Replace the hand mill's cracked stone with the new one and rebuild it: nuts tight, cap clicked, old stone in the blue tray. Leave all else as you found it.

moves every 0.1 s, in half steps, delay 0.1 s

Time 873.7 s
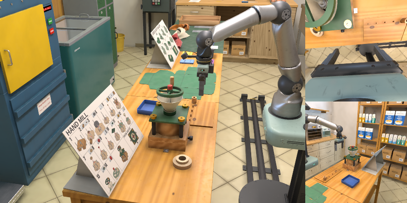C528 R555656579500600500521500598110e639577605

hold
R500496500
R500484500e500482500
R500466500e500464500
R500454500e500456500
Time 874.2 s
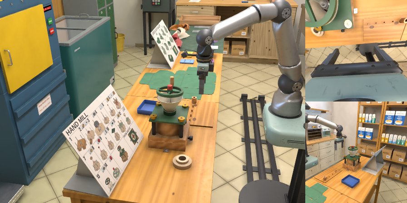C528 R555653579500600500521500598110e639575605

R500448500e502458500
R500452500e502460500
R500458500e500460500
R500462500e498460500
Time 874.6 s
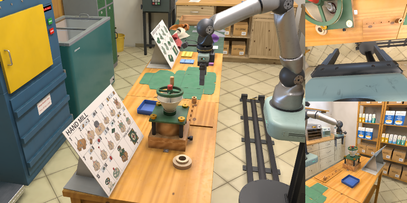C528 R555643579500600500521500598110e640566605

R500462500e500460500
R500462500e500460500
R500468500e498460500
R500482500e498470500
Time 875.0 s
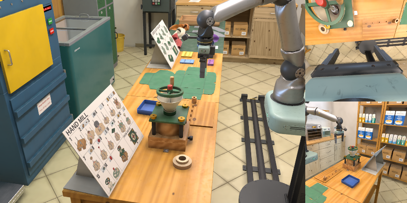C528 R555634579500600500521500598110e640557605

hold
hold
hold
hold
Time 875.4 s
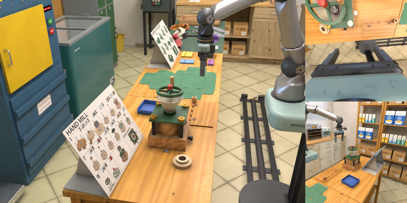C528 R555633579500600500521500598110e639553605

hold
B500505500
B500518500
B500534500
B500543500
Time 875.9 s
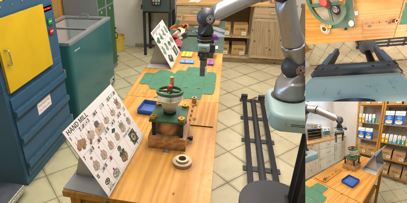C528 R555633576500600500521500598110e639553602

B500541500
B500530500
B500514500
hold
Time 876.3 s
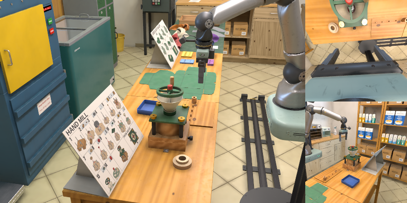C528 R551633559500600500521500598110e635553586

hold
hold
hold
hold
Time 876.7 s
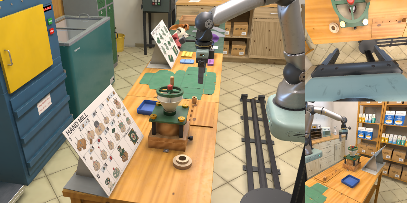C528 R551633559500600500521500598110e635553585

R492488501500484500496
R484478502502466500488
R473480505502448500500
R465484506502432500492
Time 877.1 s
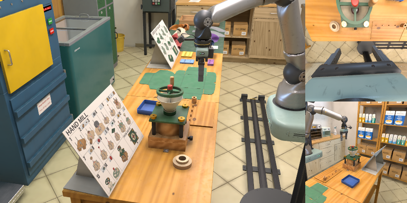C528 R549630559500600501509499600098e634554585

R461490508504422500500
R459494506504420500492
R461496506504420500500
R459498508504420500491
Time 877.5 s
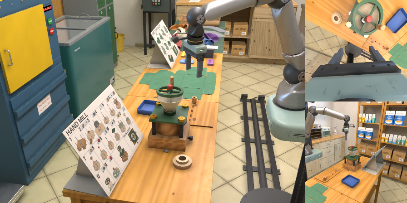C528 R541628560499600502454497589082e627556586

R459498508504420500500
R459500506504420498492
R461502506506422499500
R461502508506422499492
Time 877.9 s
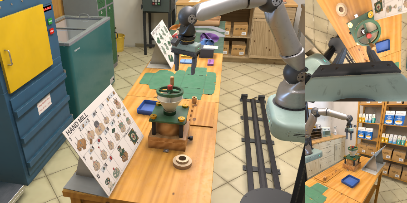C528 R532627562497600504411496546065e619560587

R461504508506420499500
R461506508506420497492
R461510506506422497500
R463514504504428496497
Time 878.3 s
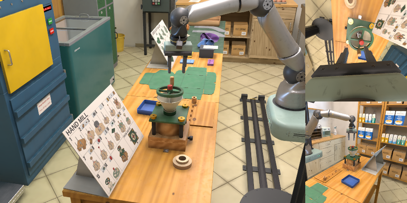C528 R523628564496600507401497486049e611565589

R471518505504444498500
R481520504502464498500
R492514501502482500500
hold
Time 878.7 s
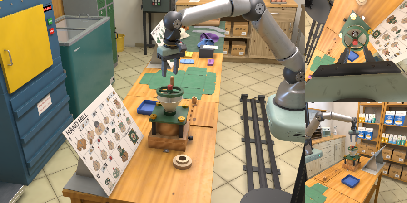C528 R517632564495600508416500446046e605570590

R502500500500500500500
R500500500
hold
hold
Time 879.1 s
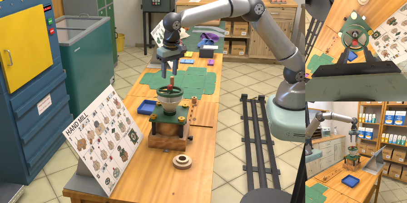C528 R517633565495600508417500444046e605570590

hold
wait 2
R504520502500502500500
R507540507498504502500
R505554507
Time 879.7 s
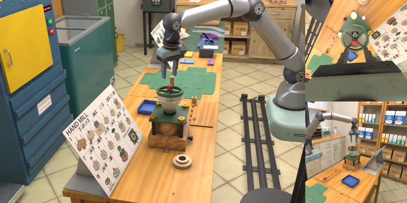C528 R517634565495600508417500445046e605570590

R502554502
R500546498
R500530500
R500514500
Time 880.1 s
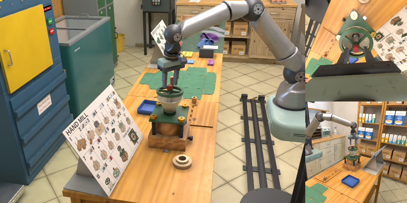C528 R517646565494600507416499446046e605570591

R500504500
hold
R500500500500500500460
R500500500500500500460
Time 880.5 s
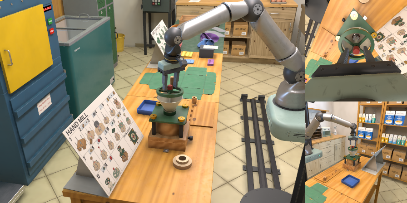C528 R518647565494600507416499446046e604570592

R500500500500500500466
hold
hold
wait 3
R500476500
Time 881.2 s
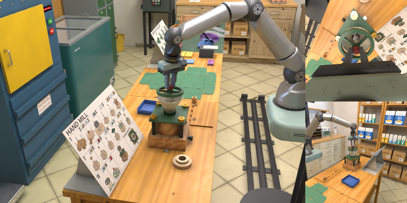C528 R518647565494600507416499446021e604570592

R500450500
R500428500
R500418500
R500416500
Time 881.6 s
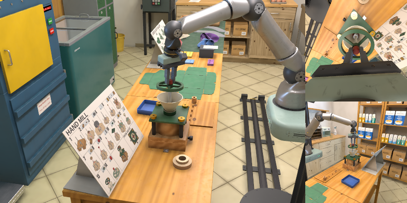C528 R517639566494600507416499446021e606569591

R502418498
R500422498
R500422500
R500422502
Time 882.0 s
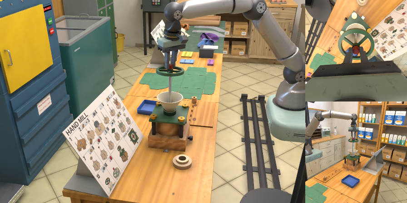C528 R518621565494600507416499446021e607568590

R502420504
R506424515
R513430530502502500500
R524444553502506500500
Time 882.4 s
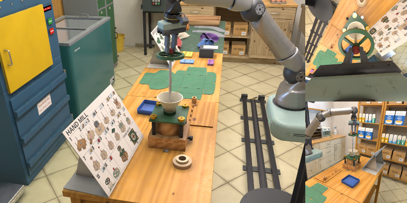C528 R518604567494600507416499446021e605570588

R530460572500506500500
R539476589500506500500
R542490597500508500500
R544502599500508500500
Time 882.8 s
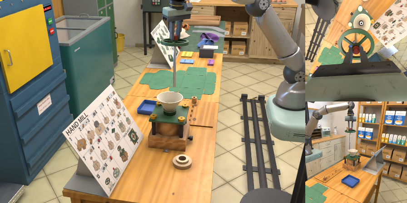C528 R524596582494600508414499449021e612564595

R542512597500506500500
R542518595500506500500
R542522595502508498500
R542526595502508498500
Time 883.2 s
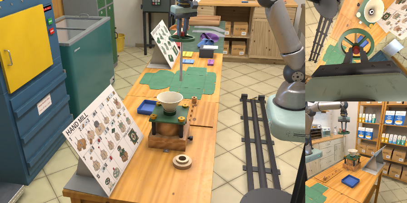C528 R533599603495600508411499454021e626557602

R538532593500508500500
R539536591500508500500
R540538591502506500500
R539542589500506500500
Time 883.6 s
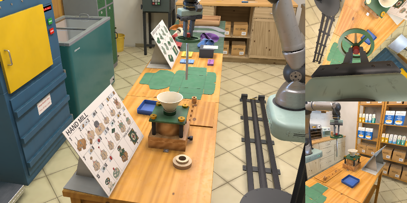C528 R542606624496600508409499460021e634554606

R537548584500506500500
R535556582502506500500
R534562576502506500500
R529568566500506500500
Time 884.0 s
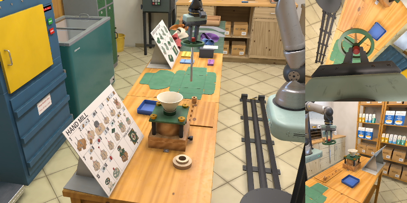C528 R550618643496600509407499464021e638553609

R522572553
R515562532500502498500
R508548515
R504534504
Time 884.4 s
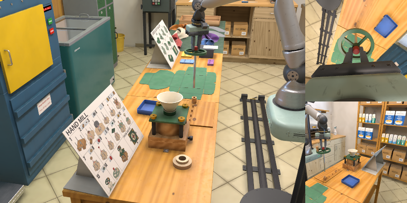C528 R555634655496600509406499467021e637554613

R502522502
R502510500
hold
hold
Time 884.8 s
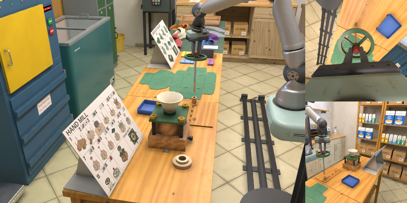C528 R556640656497600509406500467021e636555614

hold
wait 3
R500510496
R501524494
R502528496
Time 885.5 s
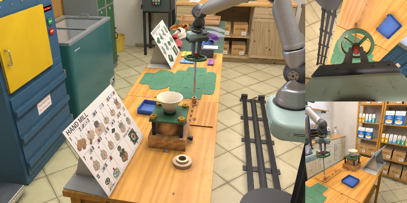C528 R556642655497600509406500467021e636555614

R502520498
R500514500
R500512500
R500510500
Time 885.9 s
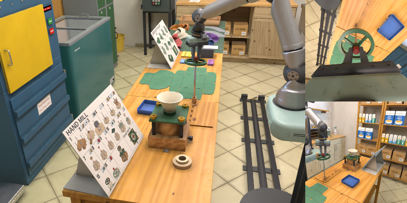C528 R556647655497600509406500467021e635555615

R500508500
R500504500
hold
hold
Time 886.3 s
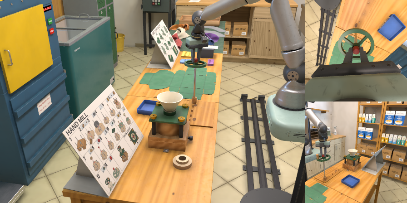C528 R556649655497600509406500467021e634556615

R500508498
R500518498
R500520500
R502516500
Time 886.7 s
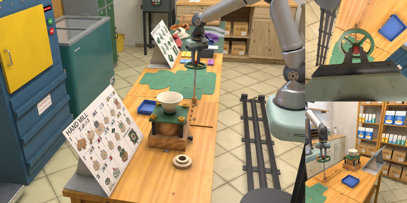C528 R556652655497600509406500467021e633556616

R502512500
R500508500
R500504500
hold
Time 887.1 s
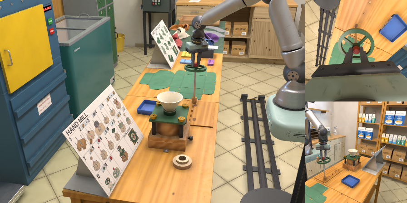C528 R556656655497600509406500467021e632557617

hold
hold
R500498500500500500525
hold
hold
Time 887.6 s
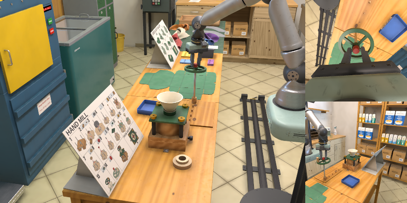C528 R556656655496600509406500467044e632557617

hold
R500492500
R500472500
R500456496500502500500
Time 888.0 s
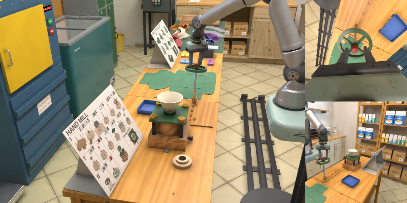C528 R556654655497600509406500467046e632557617

R499448492502504500500
R491448475502512502500
R483454452504522502500
R477464429508532503497
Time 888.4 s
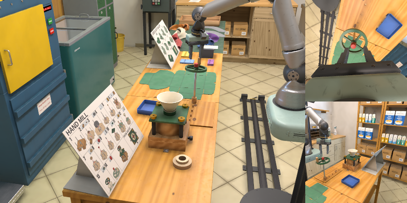C528 R555643651496599510404499473046e636555613

R473474415508538505500
R470480406507542507500
R468486406509544507500
R468490404509544507500
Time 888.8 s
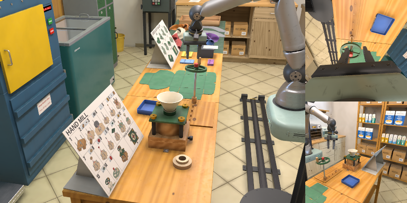C528 R549637632496598518400496503043e636553605

R468494404509544509500
R470496404509544511496
R468498404509544511500
R468500404509544511500
